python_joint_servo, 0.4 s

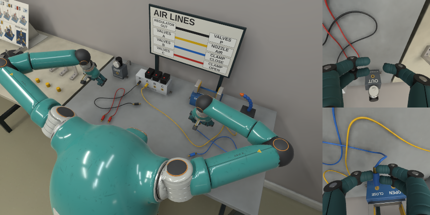R joints 90 75 -72 129 77 -77 -13, 442 -197 86, 33 4 -94, 1 100 4, 6, tips 0 -13 129, 12 7 130, -12 12 130. L joints 67 105 -51 127 85 -74 -44, 413 400 122, 31 13 -94, -2 99 13, 23, tips 0 21 130, 12 -19 131, -12 -19 131. Torso joints 466. Base. Camera -216 -295 943, 58 28 -76, 45 -89 2
right.servo_j([1.573, 1.315, -1.261, 2.246, 1.336, -1.335, -0.222])
right.gripper.move(0.006)
right.move_thumb(0.000, -0.013, 0.129)
right.move_index(0.012, 0.007, 0.130)
right.move_middle(-0.012, 0.012, 0.130)
left.servo_j([1.166, 1.838, -0.896, 2.215, 1.490, -1.292, -0.775])
left.gripper.move(0.023)
left.move_thumb(0.000, 0.021, 0.130)
left.move_index(0.012, -0.019, 0.131)
left.move_middle(-0.012, -0.019, 0.131)
torso.move(0.466)
base.move(0.000, 0.000, 0.000)

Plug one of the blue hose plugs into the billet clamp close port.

right.servo_j([1.566, 1.198, -1.267, 1.938, 1.473, -1.339, -0.413])
right.gripper.move(0.000)
right.move_thumb(0.000, 0.003, 0.117)
right.move_index(0.012, -0.008, 0.121)
right.move_middle(-0.012, -0.002, 0.122)
left.move_thumb(0.000, 0.021, 0.131)
